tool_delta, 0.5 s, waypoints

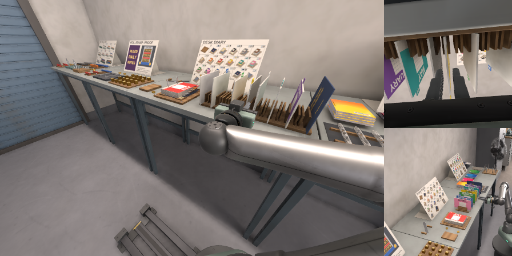R 181 185 414, 57 0 82, -82 0 57, 16. Base. Head -9 34. Camera 256, 0 56 83, 100 0 0

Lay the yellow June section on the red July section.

R500499537500500500500 B500500500
